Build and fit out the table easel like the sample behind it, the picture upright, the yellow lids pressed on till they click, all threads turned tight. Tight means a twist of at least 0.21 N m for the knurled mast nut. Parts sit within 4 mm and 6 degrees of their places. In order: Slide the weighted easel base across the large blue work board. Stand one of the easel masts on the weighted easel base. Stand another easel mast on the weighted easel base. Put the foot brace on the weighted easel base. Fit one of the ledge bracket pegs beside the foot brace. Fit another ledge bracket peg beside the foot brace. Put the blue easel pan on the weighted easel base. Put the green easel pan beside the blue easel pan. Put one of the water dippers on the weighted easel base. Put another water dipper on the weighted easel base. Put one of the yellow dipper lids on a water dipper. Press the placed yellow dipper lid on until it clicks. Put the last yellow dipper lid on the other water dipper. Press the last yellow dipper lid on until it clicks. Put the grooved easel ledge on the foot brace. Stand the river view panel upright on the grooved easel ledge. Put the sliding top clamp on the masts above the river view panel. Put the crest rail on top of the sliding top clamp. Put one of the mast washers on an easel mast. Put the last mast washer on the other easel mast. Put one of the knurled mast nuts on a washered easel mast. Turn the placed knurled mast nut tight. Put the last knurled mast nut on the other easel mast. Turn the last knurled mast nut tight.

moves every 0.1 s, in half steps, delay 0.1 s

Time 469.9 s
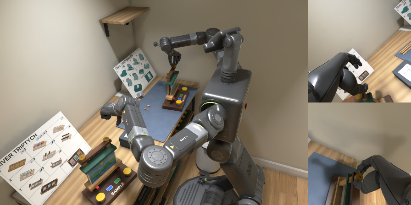C537 R526686613500600500566500575018t515531624i524562625m506566626r490543556l478542551e588633592 L440672452480596517575526439055t515488624i524418625m507418625r490460566l478461560e494638354

hold
hold
R501498498497496501500t499508498i499498499m500494498
R500498500497494501500t500503499i500499499m500498499
R502498501499484502500t500499500i500501500m500501500e513494500
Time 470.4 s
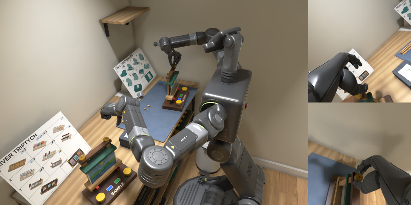C537 R526686613500600500567500574018t516530624i524562625m506565626r490543556l478542551e587633592 L440672452480596517575527439055t515488624i524418625m507418625r490460566l478461560e494638354

R503498499500470500500t500499500i500501500m500501500
R503498499500436500500t500498500i500502500m500502500
R503500499500404500500t499498500i500503500m500503500
R504498500499386502500t499495500i500507500m500505500r500499501l500499501e605530506
R504498500501382503500t499495500i500506501r500499502
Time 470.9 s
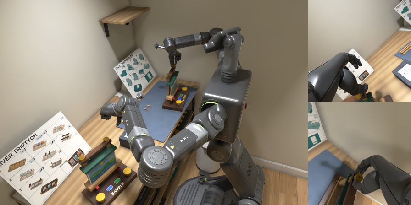C537 R526687613500600500532500595024t517527624i524564625m506568626r490543556l478542551e597634593 L440672452480596517575526439055t515488624i524418625m507418625r490460566l478461560e494638354

R503496499501380503500t499496500r500498506l501498505
R501498498502380501500i500502500r500499504l501499504
R500496500501388503500i500501500l501499506
R500498500499392502500r500498503
R499496502499398502500r500498503l500499504
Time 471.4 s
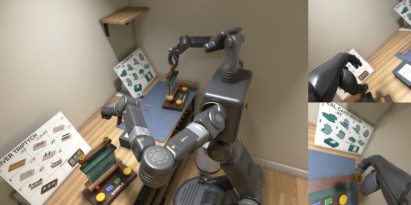C537 R527687613501600500437501578034t515522624i524571625m506572626r490541561l479540556e621645592 L441672452480596517575527439055t515488624i524418625m507418625r490460566l478461560e494638354

R497496501501402503500r500499503l500500502
R499498502501404503500r500500502l500500501
R500498500501404503500e480486503
R500498500499402502500r500501501
R498496499500396500500r500501501
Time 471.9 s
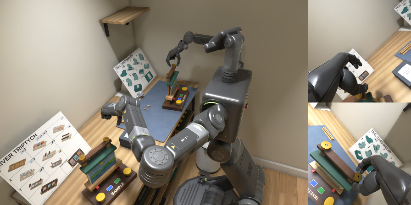C537 R527687613500600500400500504035t515522624i524571625m506572626r490539565l479539560e624647591 L441672452479596517575527439055t515488624i524418625m507418625r490460566l478461560e494638354

R498498499500386500500
R496498498501382503500
R496498498499382502500
R499498497500382500500
R499498497500382500500e375486490
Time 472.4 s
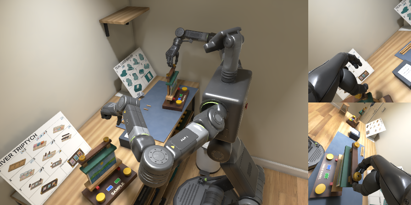C537 R527686614500600500439500421035t515522624i524571625m506572626r490540566l479539560e603642595 L441672452479596517575527439055t515488624i524418625m507418625r490460566l478461560e494638354

R500498496500416500500
hold
R504498500503492499500
hold
hold
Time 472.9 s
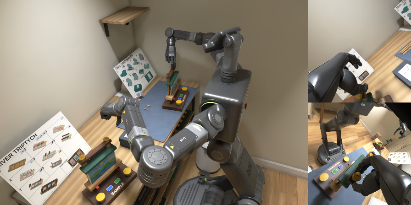C537 R526686613499600499492499400035t515522624i524571625m506572626r490540566l479539560e585640594 L440672452480596517575526439055t515488624i523418625m507418625r490460566l478461560e494638354

hold
R504498497t500501500i500498500m500498500
R505498496501504498500t500507500i500493500m500492500
R505498498501508498500t500508500i500492500m500495500
R505498498500510500500t500505500i499498500m500497499l500500499
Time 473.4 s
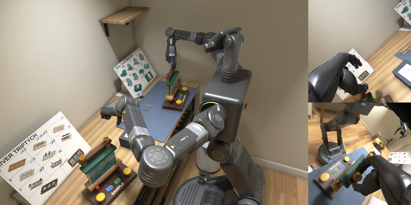C537 R527686613500600500491500400030t515524624i524569625m506569626r490540566l479539560e586640594 L440672452480596517575526439055t515488624i524418625m507418625r490460566l478461560e494638354

R503498499500516500500t501508498i499497499m500496498r500500497l500500497
R501498498500524500500t501509498i499496499m500494498l501500497
R501498498500538500500r500500497
R503496499499554502500t501509498i500495499m499494498r500500497l501501498e558502505
R503498499500582500500m499493498l501500498
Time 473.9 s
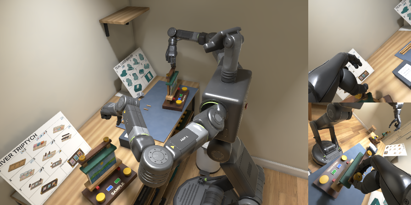C537 R527686613501600500474500404021t515529624i523564625m507566625r490540563l479539557e591641594 L440672452480596517575526439055t515488624i524418625m507418625r490460566l478461560e494638354

R503498499500606500500t501510497r500500497l500500498
R503498499502618501500t501512497i499495499m500493498r500500497l500500498e616518492
R503498499501616503500l500500498
R501498498501610503500r500501497l500501498
R498498499500604500500l500501498
